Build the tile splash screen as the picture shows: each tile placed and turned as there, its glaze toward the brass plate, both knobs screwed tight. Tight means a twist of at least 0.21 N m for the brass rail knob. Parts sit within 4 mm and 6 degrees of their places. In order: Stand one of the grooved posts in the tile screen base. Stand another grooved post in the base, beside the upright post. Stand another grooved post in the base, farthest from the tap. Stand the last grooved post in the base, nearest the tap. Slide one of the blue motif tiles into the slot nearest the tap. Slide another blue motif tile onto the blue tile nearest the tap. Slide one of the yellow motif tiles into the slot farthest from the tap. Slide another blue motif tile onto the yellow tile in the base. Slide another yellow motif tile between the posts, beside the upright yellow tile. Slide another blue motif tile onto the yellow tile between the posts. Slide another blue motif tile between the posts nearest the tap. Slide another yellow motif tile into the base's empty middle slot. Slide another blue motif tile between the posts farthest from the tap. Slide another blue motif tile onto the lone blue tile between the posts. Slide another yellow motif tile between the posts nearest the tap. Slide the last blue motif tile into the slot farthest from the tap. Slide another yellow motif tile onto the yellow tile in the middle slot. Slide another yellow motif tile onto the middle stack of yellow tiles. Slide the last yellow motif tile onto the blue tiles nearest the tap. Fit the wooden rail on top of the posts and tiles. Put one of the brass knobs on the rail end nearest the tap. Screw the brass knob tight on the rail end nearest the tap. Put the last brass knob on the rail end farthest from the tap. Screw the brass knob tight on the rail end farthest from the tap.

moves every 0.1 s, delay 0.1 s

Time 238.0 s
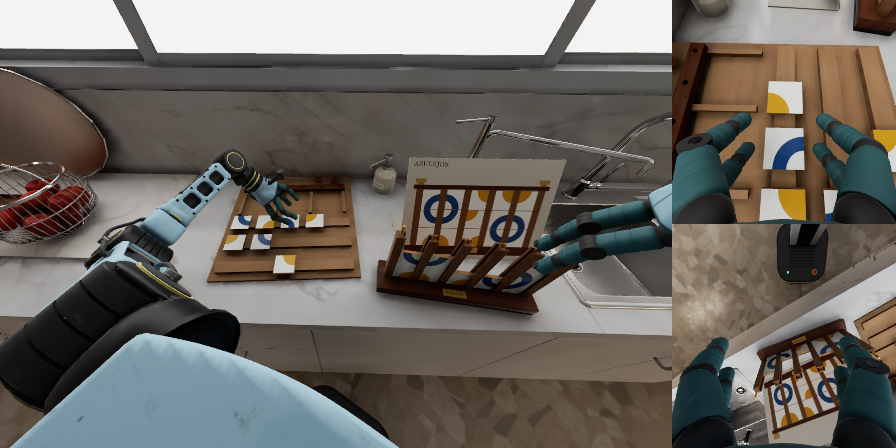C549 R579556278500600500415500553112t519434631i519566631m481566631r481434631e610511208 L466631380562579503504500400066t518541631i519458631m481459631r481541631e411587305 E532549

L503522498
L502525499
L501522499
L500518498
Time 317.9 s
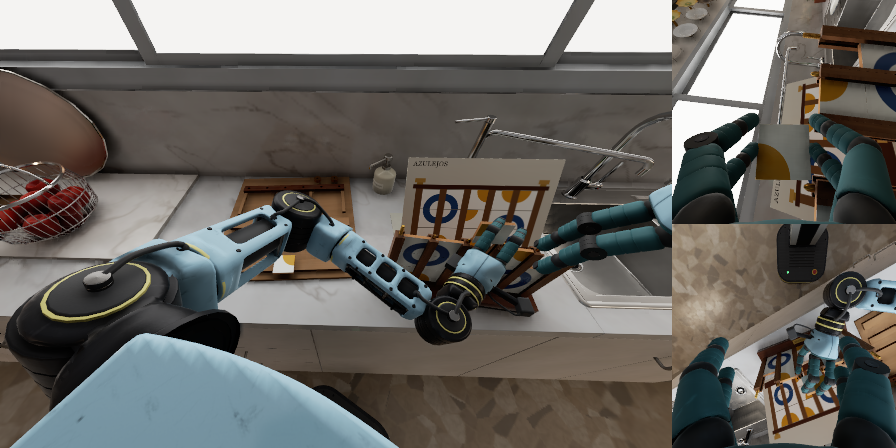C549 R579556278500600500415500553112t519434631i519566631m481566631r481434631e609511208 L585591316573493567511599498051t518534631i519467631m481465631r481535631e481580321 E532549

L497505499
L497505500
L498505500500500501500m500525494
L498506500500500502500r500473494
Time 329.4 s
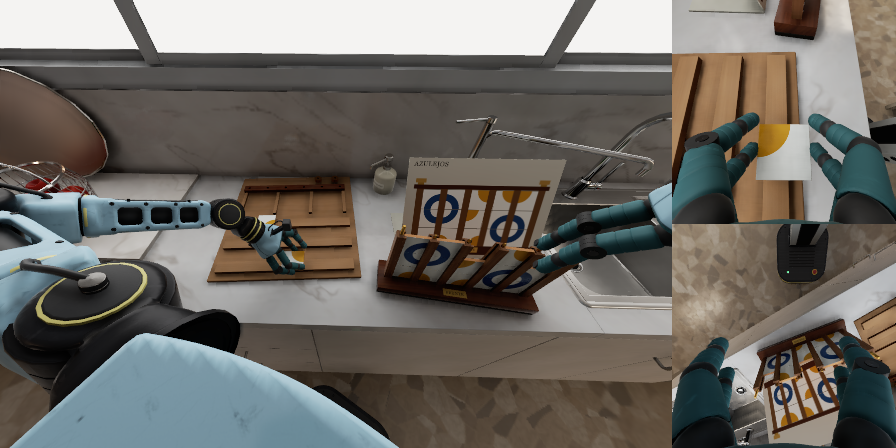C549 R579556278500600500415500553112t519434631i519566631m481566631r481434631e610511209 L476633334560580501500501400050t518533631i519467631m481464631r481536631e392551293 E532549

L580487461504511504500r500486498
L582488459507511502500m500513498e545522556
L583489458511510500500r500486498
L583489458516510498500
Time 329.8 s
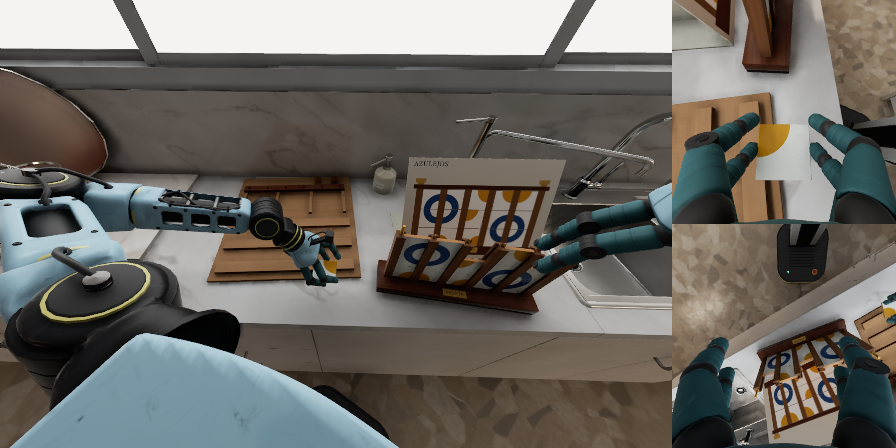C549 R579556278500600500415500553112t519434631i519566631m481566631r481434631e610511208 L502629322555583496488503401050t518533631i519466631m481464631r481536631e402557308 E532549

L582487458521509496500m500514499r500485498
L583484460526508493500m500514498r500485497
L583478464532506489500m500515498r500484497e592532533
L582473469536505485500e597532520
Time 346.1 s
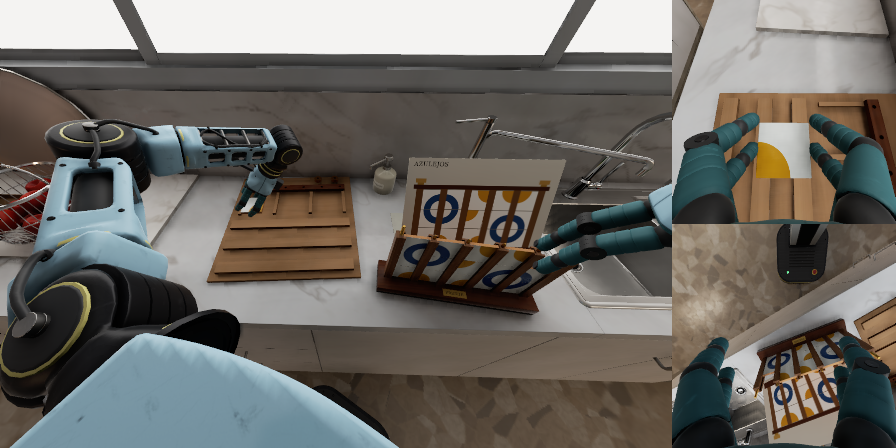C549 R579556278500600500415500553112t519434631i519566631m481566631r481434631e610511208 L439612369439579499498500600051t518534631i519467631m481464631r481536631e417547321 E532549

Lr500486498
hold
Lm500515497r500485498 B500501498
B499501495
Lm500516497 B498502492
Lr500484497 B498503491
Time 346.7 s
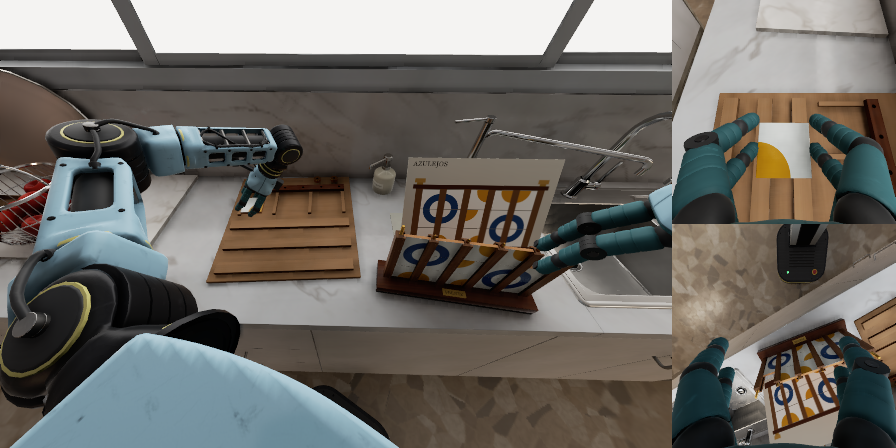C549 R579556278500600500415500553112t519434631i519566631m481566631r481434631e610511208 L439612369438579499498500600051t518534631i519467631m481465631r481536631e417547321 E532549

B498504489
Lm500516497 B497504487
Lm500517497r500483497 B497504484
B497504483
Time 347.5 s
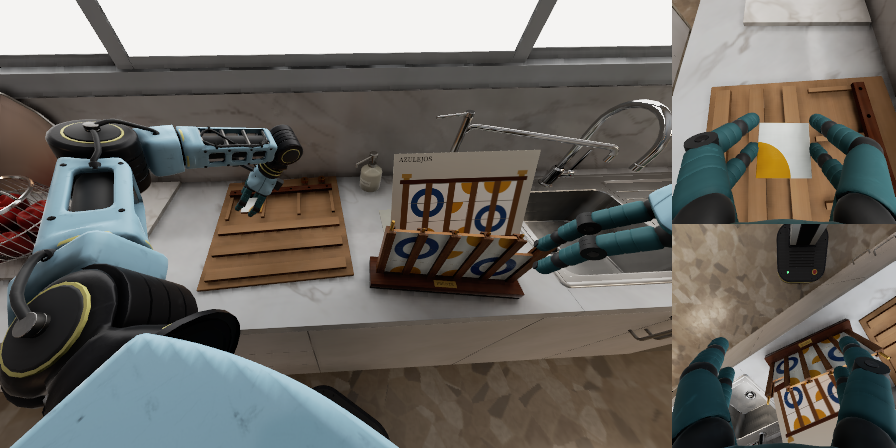C549 R579556278500600500415500553112t519434631i519566631m481566631r481434631e609511208 L439612369438579499498500600051t518534631i519467631m481465631r481536631e417547321 E532549

Lm500519497 B497505483
B497505484
Lr500480497 B497504485
Lm500520497 B497504486
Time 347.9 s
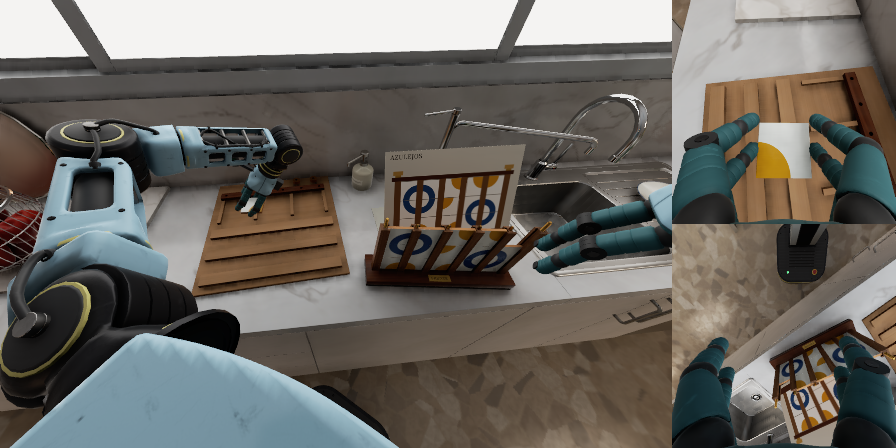C549 R579556278500600500415500553112t519434631i519566631m481566631r481434631e610511208 L439612369438579499498500600051t518534631i519467631m481465631r481535631e418547322 E532549

B498503488
Lr500479496 B498503491
Lm500521496 B498502493
B499501495
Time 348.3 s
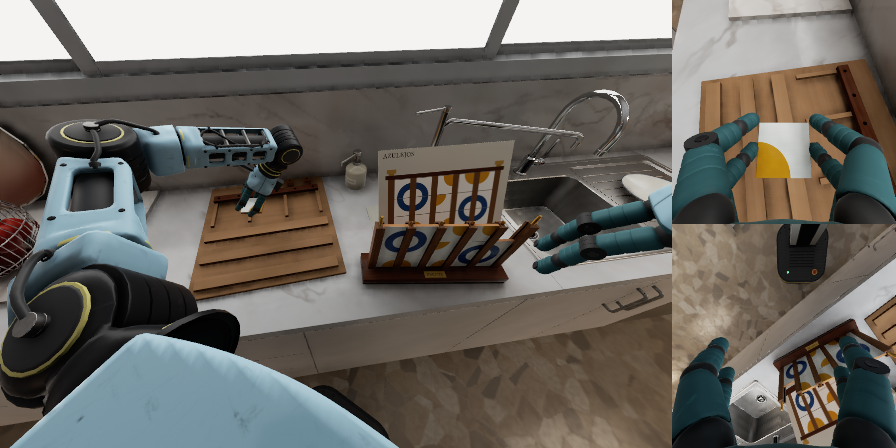C549 R579556278500600500415500553112t519434631i519566631m481566631r481434631e610511208 L439612369438579499498500600051t518534631i519467631m481465631r481535631e417547322 E532549

hold
Lm500522496r500478496 B500501499
Lm500522495 B499501497
B499502494
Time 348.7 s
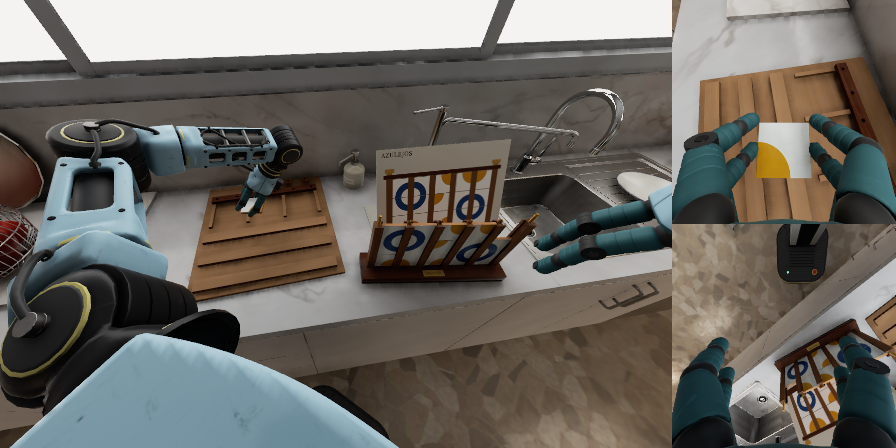C549 R579556278500600500415500553112t519434631i519566631m481566631r481434631e610511208 L439612369438579499498500600051t518534631i519467631m481465631r481535631e417547322 E532549

Lm500523495r500477495 B498502491
B498503489
B497504487
Lm500523495 B497505485
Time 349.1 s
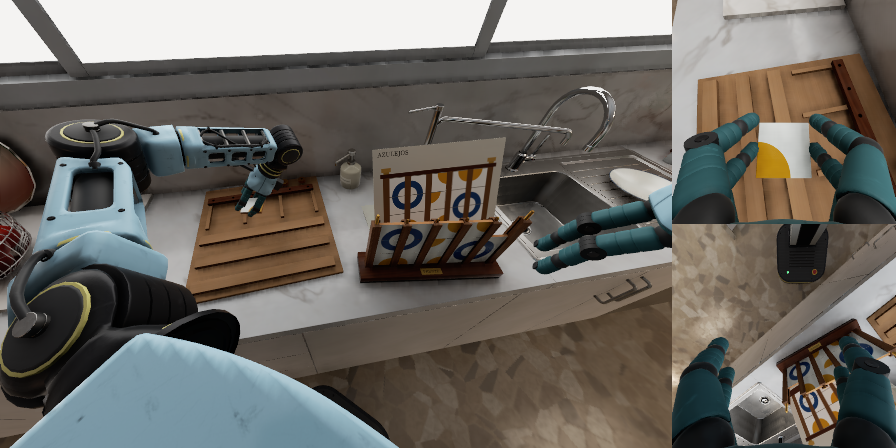C549 R579556278500600500415500553112t519434631i519566631m481566631r481434631e610511208 L439612369438579499498500600051t518534631i519467631m481465631r481535631e417547321 E532549

Lm500524495r500476495 B497505484
B497505483
Lm500524494r500476494 B496505483
B496505482
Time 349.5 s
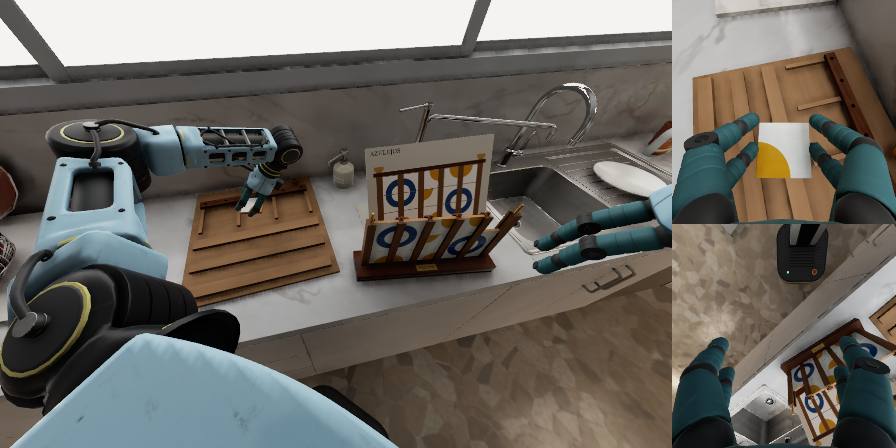C549 R579556278500600500415500553112t519434631i519566631m481566631r481434631e610511208 L439612369438579499498500600051t518534631i519467631m481465631r481535631e417547321 E532549

Lm500525494r500475494 B497505482
B497504483
B497504485
Lm500526494 B497504486
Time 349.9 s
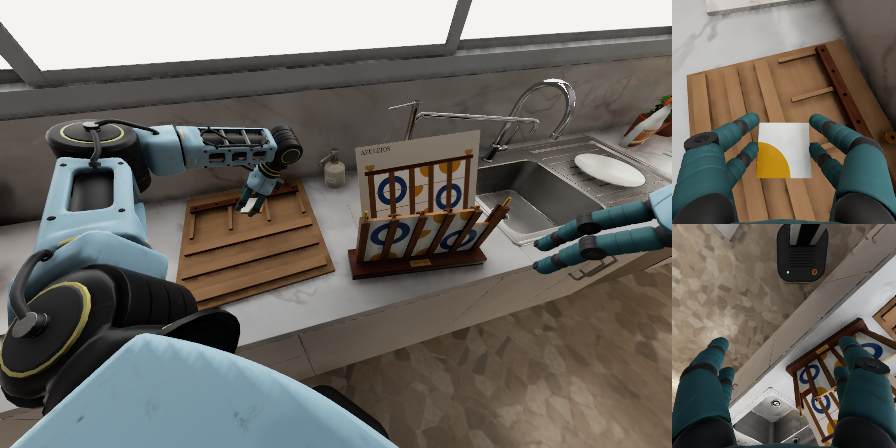C549 R579556278500600500415500553112t519434631i519566631m481566631r481434631e610511208 L439612369438579499498500600051t518534631i519467631m481465631r481535631e417547322 E532549

Lr500474493 B498504488
Lm500526493 B498503490
B498502493
Lm500527493 B499501495
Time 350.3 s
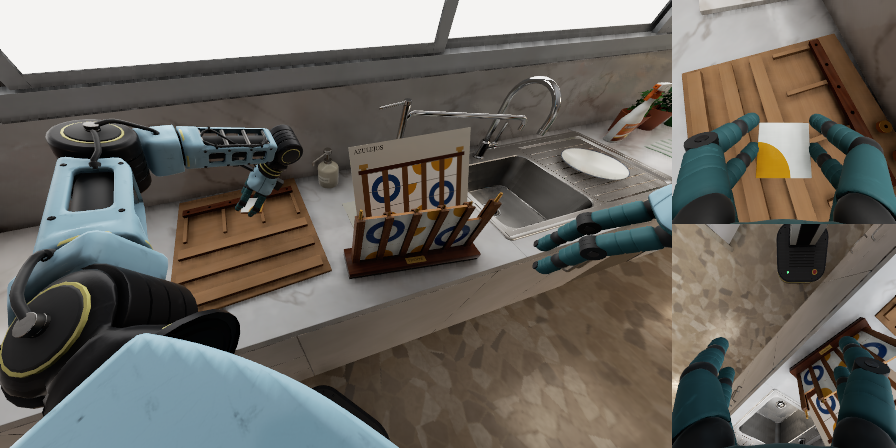C549 R579556278500600500415500553112t519434631i519566631m481566631r481434631e610511208 L439612369438579499498500600051t518534631i519467631m481465631r481535631e417547322 E532549

Lr500473493
B500501498
B499501497
Lm500528493 B499502494
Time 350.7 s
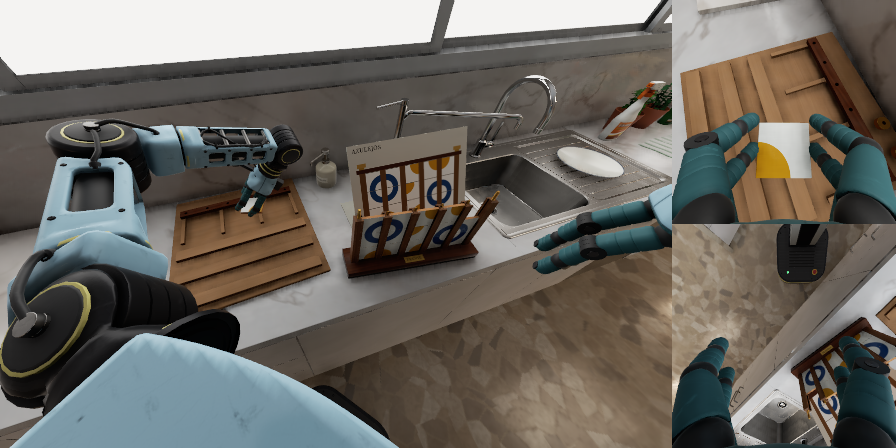C549 R579556278500600500415500553112t519434631i519566631m481566631r481434631e610511208 L439612369438579499498500600051t518534631i519467631m481465631r481535631e417547322 E532549

B498502492
Lm500528492r500472492 B498503489
B497504487
B497504485
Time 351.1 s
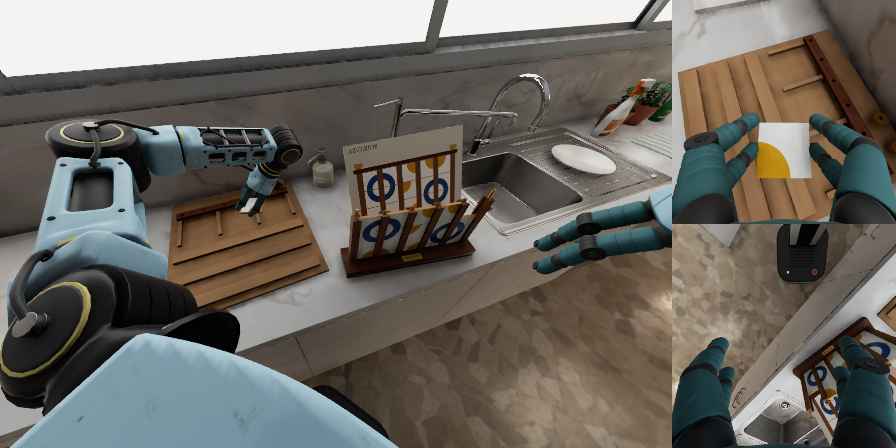C549 R579556278500600500415500553112t519434631i519566631m481566631r481434631e610511208 L439612369438579499498500600051t518534631i519467631m481465631r481535631e417547321 E532549

Lm500529492 B497504484
Lr500471492 B497505483
B496506482
B496505482
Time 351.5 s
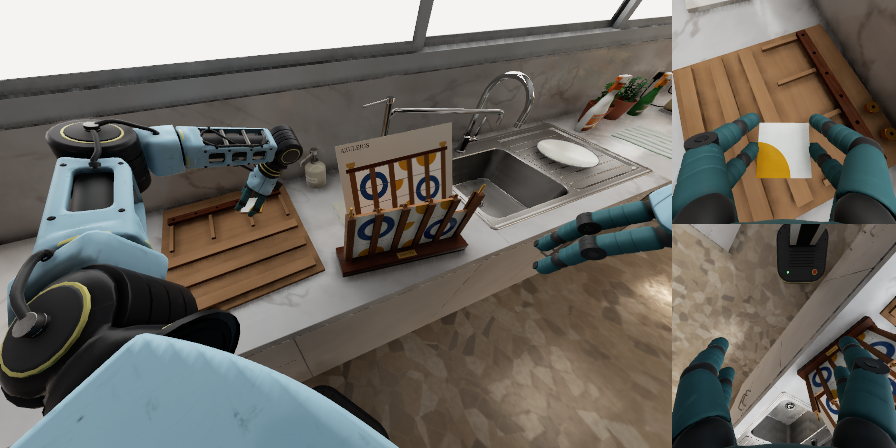C549 R579556278500600500415500553112t519434631i519566631m481566631r481434631e610511208 L439612369438579499498500600051t518534631i519467631m481465631r481535631e417547322 E532549

Lm500530491 B496505483
B497505483
Lr500470491 B497505484
B497504485
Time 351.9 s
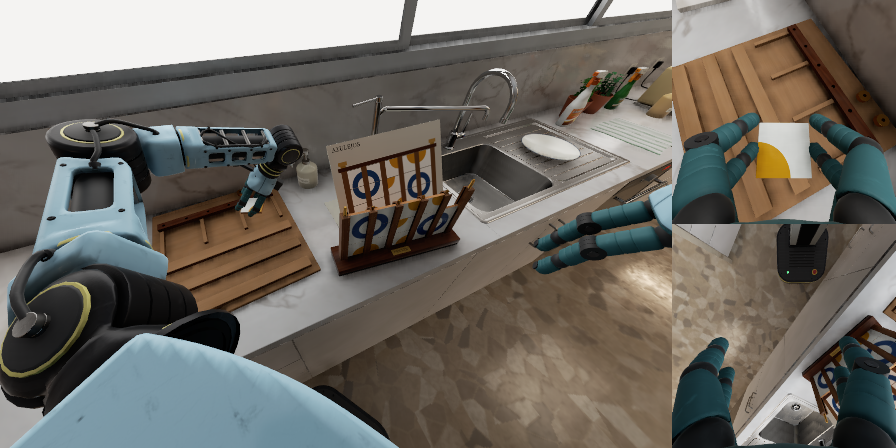C549 R579556278500600500415500553112t519434631i519566631m481566631r481434631e610511208 L439612369438579499498500600051t518534631i519467631m481465631r481535631e417547322 E532549

Lm500531491 B497503487
Lr500469491 B498503489
B499502492
B499502494
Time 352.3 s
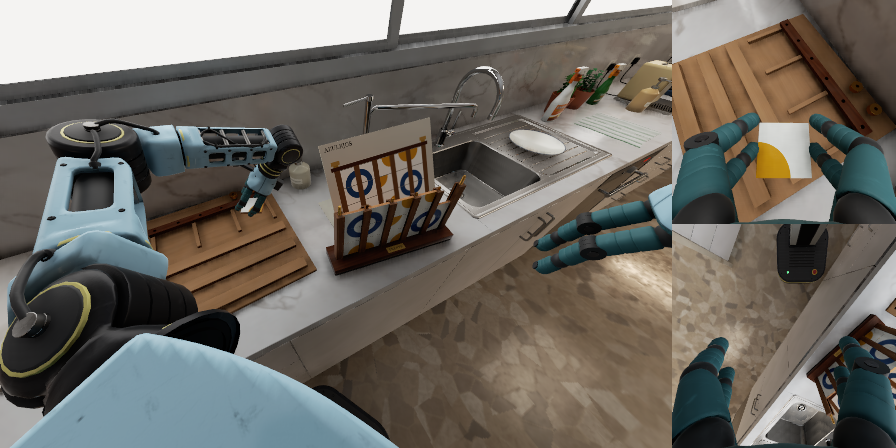C549 R579556278500600500415500553112t519434631i519566631m481566631r481434631e610511208 L439612369438579499498500600051t518534631i519467631m481465631r481535631e418547322 E532549

hold
B499501498
Lm500532490r500468490 B500501498
B499501495
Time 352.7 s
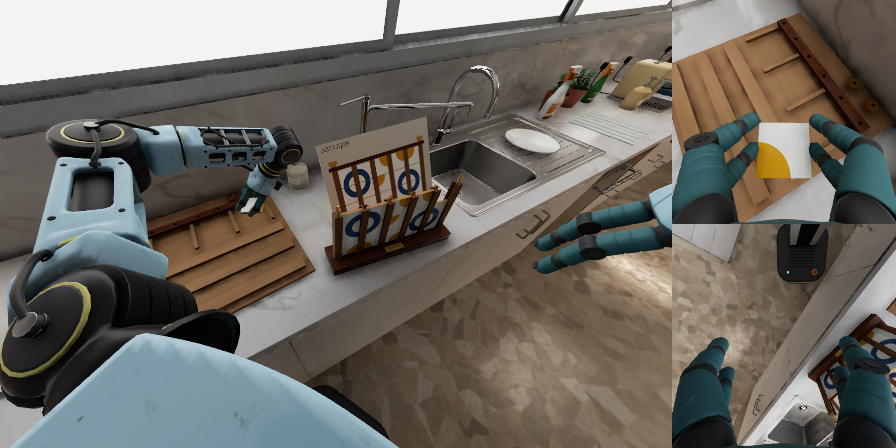C549 R579556278500600500415500553112t519434631i519566631m481566631r481434631e610511208 L439612369438579499498500600051t518534631i519467631m481465631r481535631e417547321 E532549

B499502493
B498503490
Lm500533490r500467490 B497504488
B497504486
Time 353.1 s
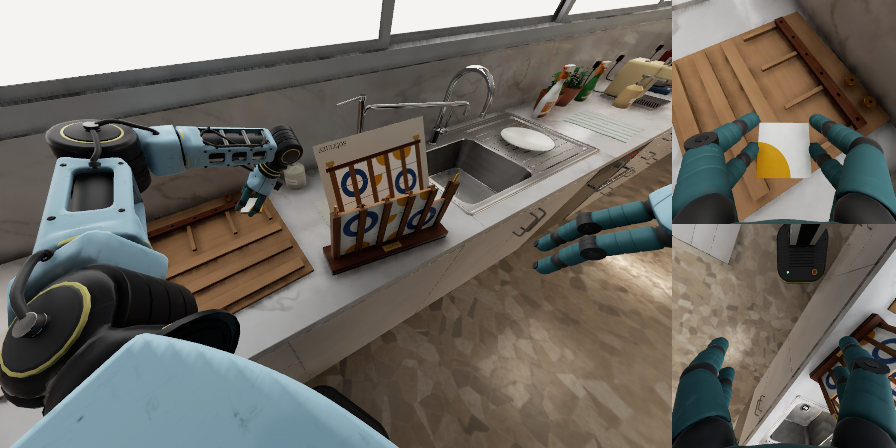C549 R579556278500600500415500553112t519434631i519566631m481566631r481434631e609511208 L439612369438579499498500600051t518534631i519467631m481465631r481535631e417547322 E532549

B497504484
B497504483
Lr500467489 B496505483
Lm500534489r500466489 B496505483
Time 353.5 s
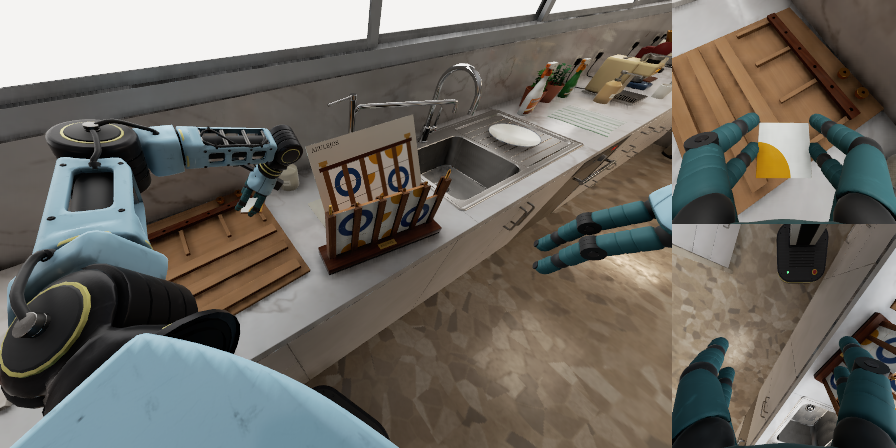C549 R579556278500600500415500553112t519434631i519566631m481566631r481434631e609511207 L439612369439579499498500600051t518534631i519467631m481465631r481535631e418547322 E532549

B497505482
B497505482
B497505484
B497504485
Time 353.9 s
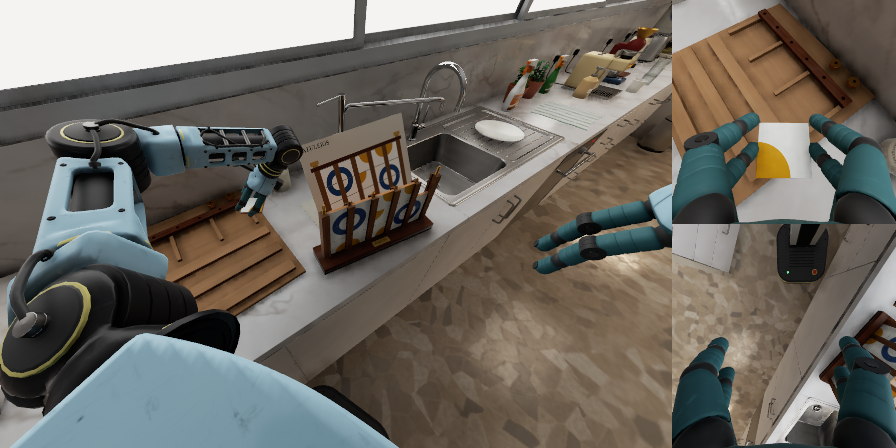C549 R579556278500600500415500553112t519434631i519566631m481566631r481434631e610511208 L439612369438579499498500600051t518534631i519467631m481465631r481535631e417547322 E532549

Lm500535489r500465489 B497504487
B497503489
B498503492
Lm500535488r500465488 B499502494
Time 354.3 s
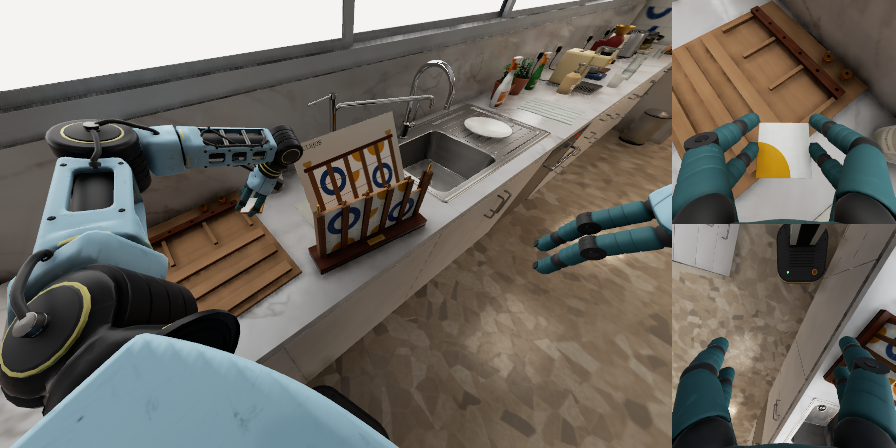C549 R579556278500600500415500553112t519434631i519566631m481566631r481434631e610511208 L439612369438579499498500600051t518534631i519467631m481465631r481535631e417547321 E532549

B500501496
Lm500536488
Lr500464488 B499501497
B498502494
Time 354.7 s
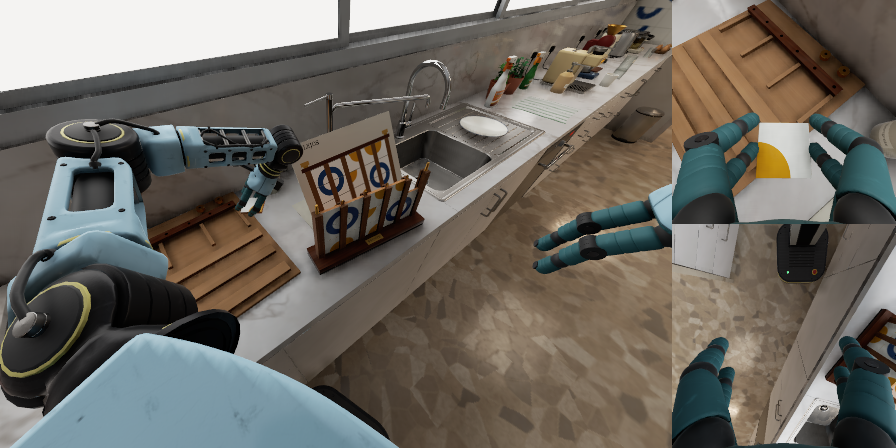C549 R579556278500600500415500553112t519434631i519566631m481566631r481434631e610511208 L440612369439579499498500600051t518534631i519467631m481465631r481535631e418547322 E532549

B498503491
B498503489
B497504486
Lm500537487 B497504484
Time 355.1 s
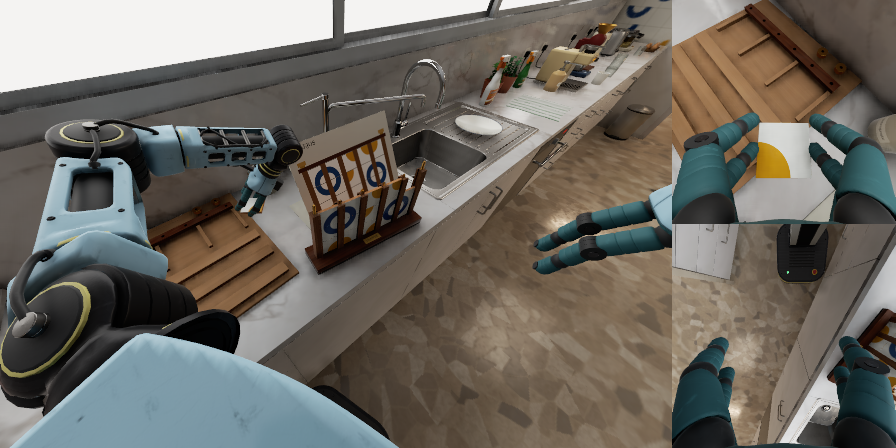C549 R579556278500600500415500553112t519434631i519566631m481566631r481434631e610511208 L439612369438579499498500600051t518534631i519467631m481465631r481535631e417547322 E532549

Lr500463487 B497505483
B497505483
B496505483
B497504484
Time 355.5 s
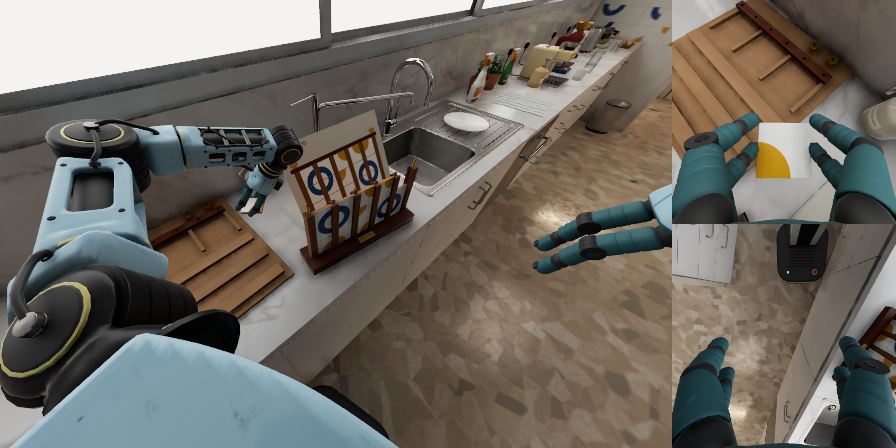C549 R579556278500600500415500553112t519434631i519566631m481566631r481434631e609511208 L439612369438579499498500600051t518534631i519467631m481465631r481535631e417547321 E532549

Lm500538487 B497504486
B498503489
B498502492
Lr500462487 B499501495
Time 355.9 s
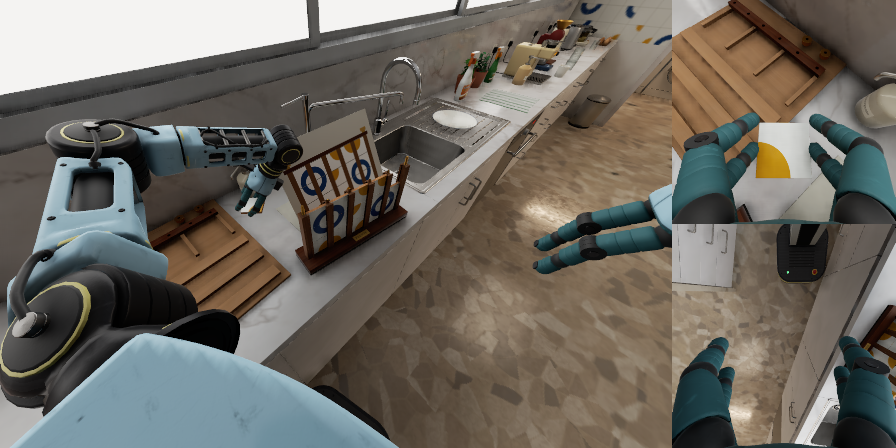C549 R579556278500600500415500553112t519434631i519566631m481566631r481434631e610511208 L439612369438579499498500600051t518534631i519467631m481465631r481535631e418547322 E532549

hold
hold
hold
L505496497502495496500
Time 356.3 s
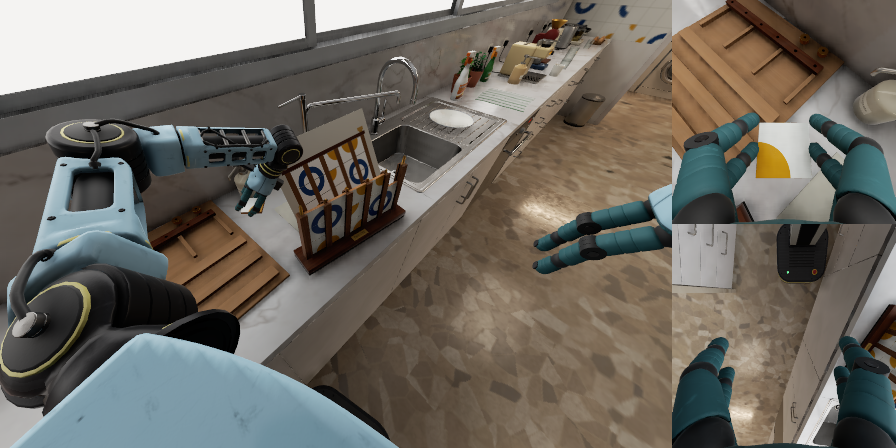C549 R579556278500600500415500553112t519434631i519566631m481566631r481434631e610511208 L439612369438579499498500600051t518534631i519467631m481465631r481535631e417547322 E532549

L510493494504489491500m500539487
L514488490506480486500
L516483486509474481500
L522477485511468477500m500539486
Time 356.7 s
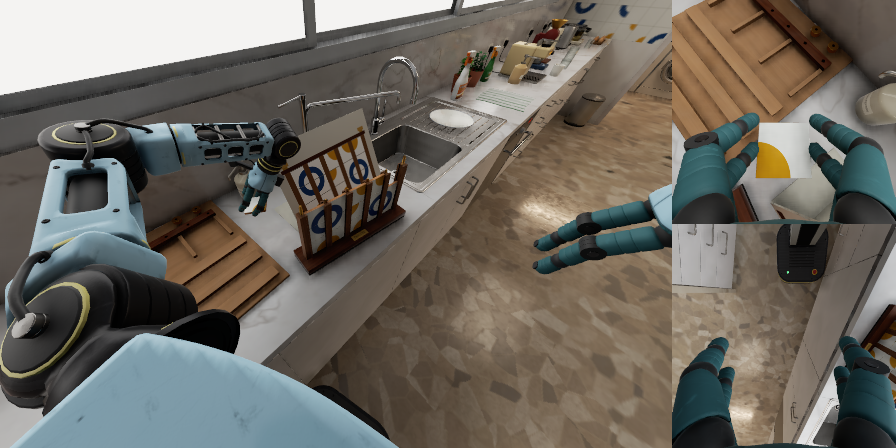C549 R579556278500600500415500553112t519434631i519566631m481566631r481434631e610511208 L442610367447584495485496599051t518534631i519467631m481465631r481535631e416547321 E532549

L528472485514464474500r500461486
L538469488515462472500
L546467492517461470500
L554466497518462469500
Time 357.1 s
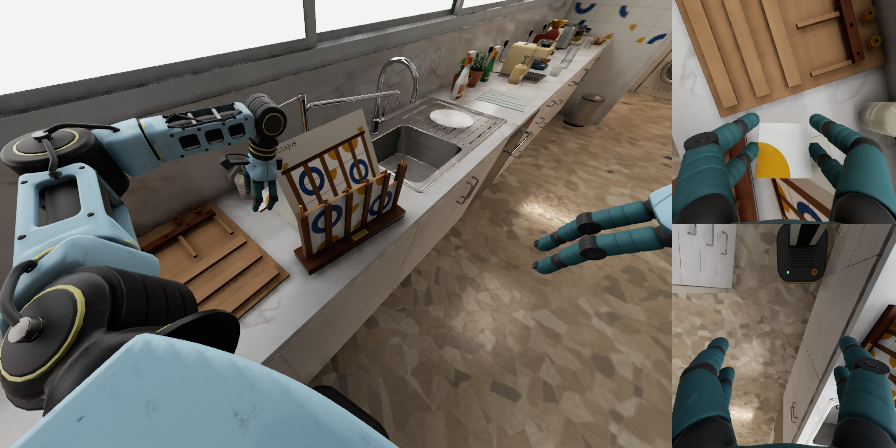C549 R579556278500600500415500553112t519434631i519566631m481566631r481434631e610511208 L452603363474596494448492585051t518534631i519467631m481465631r481535631e410547316 E532549

L560466501518463468500m500540486
L565467505519465467500
L569468508519466467500r500460486
L572471510519467466500
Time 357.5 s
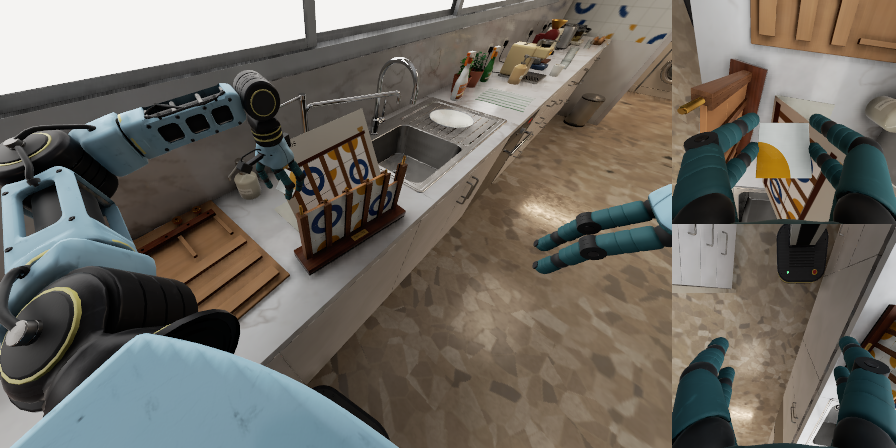C549 R579556278500600500415500553112t519434631i519566631m481566631r481434631e610511208 L472593365507599511417500556051t518534631i519467631m481465631r481535631e407547313 E532549

L575472511519469465500e507492505
L577475512520470464500e511492509
L577477513520471464500
L577481513520471463500
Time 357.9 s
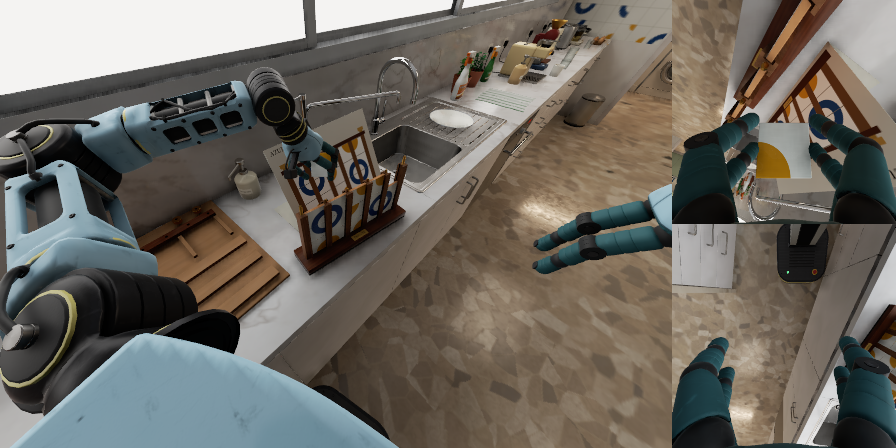C549 R579556278500600500415500553112t519434631i519566631m481566631r481434631e610511208 L495585370532587538406523527051t518534631i519467631m481465631r481535631e409546315 E532549

L577483513519472463500
L576487512519473462500
L575490510519474461500
L573494509519474460500
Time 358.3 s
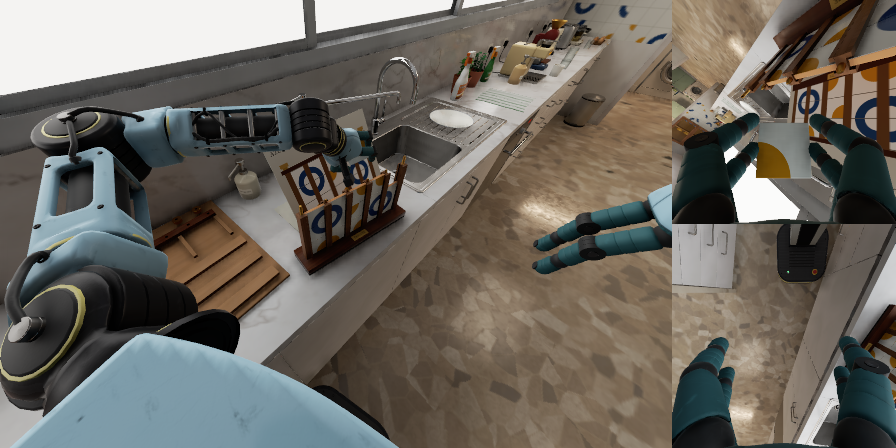C549 R579556278500600500415500553112t519434631i519566631m481566631r481434631e610511208 L519580376543561566416554505051t518534631i519467631m481465631r481535631e418544322 E532549

L570497507518474459500
L566502506517474458500e581529524
L561506505517474457500e587534514
L553511503516473457500
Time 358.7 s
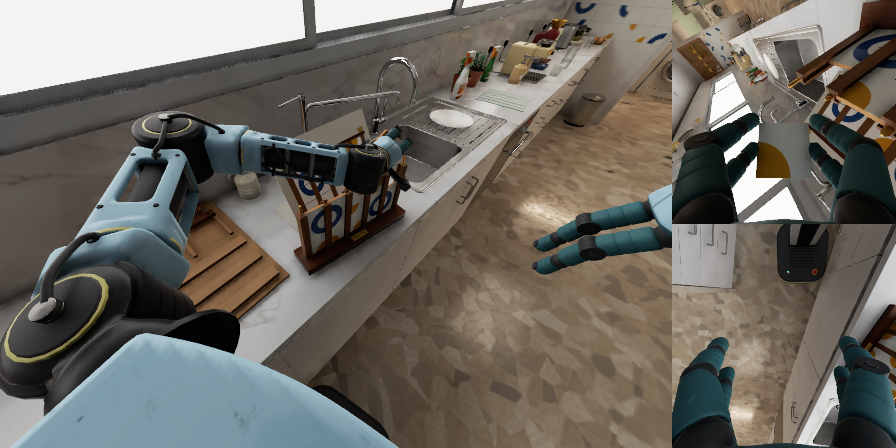C549 R579556278500600500415500553112t519434631i519566631m481566631r481434631e609511208 L537578380541533585441580497051t518534631i519467631m481465631r481535631e439548331 E532549

L545514501515473458500
L534517499513475462500
L523519499511478466500
L510519502508482474500
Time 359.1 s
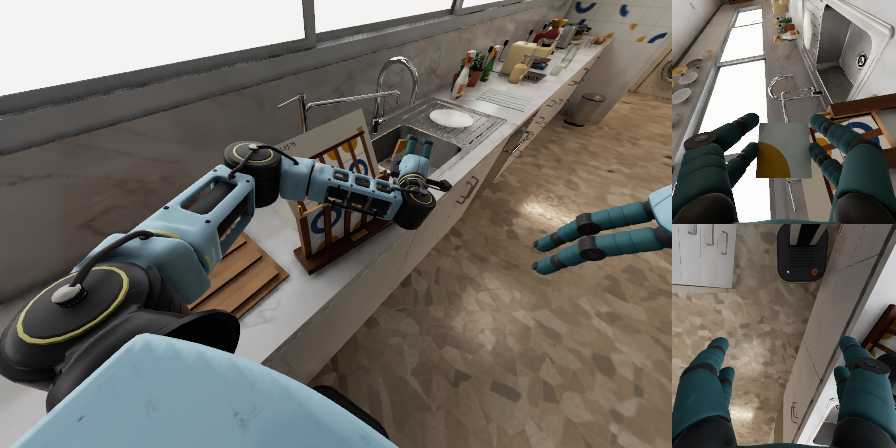C549 R579556278500600500415500553112t519434631i519566631m481566631r481434631e609511208 L553582382519502598487599500051t518534631i519467631m481465631r481535631e465561331 E532549

L500518507506487481500
L492515511503492488500
L489513513502496494500
L490508510
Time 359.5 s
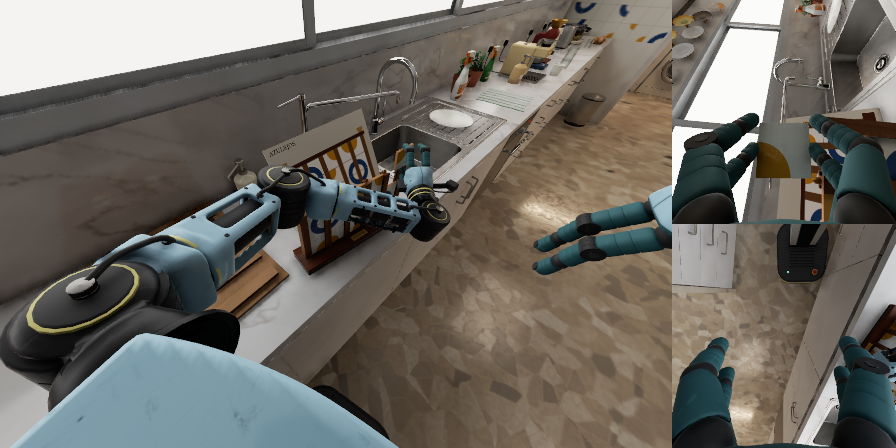C549 R579556278500600500415500553112t519434631i519566631m481566631r481434631e609511208 L553588385504494600507600506051t518534631i519467631m481465631r481535631e477569326 E532549

hold
L497501502
hold
hold
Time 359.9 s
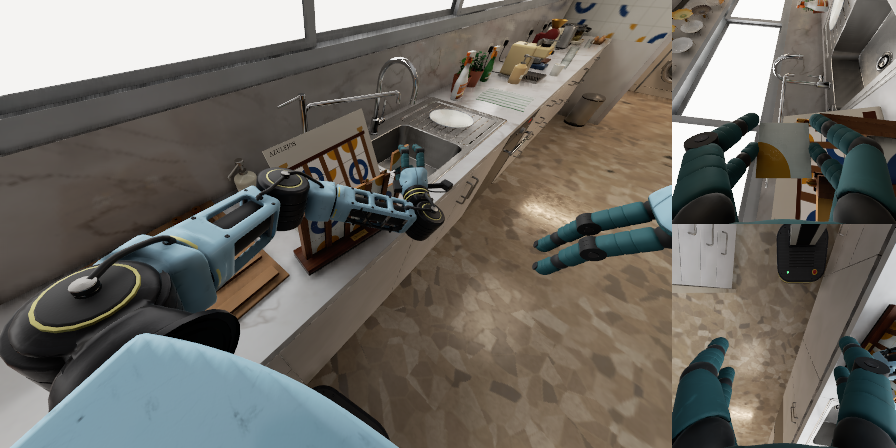C549 R579556278500600500415500553112t519434631i519566631m481566631r481434631e609511208 L552589387503493600508599506051t518534631i519467631m481465631r481535631e477571326 E532549

hold
hold
L498499499
hold
L497499499
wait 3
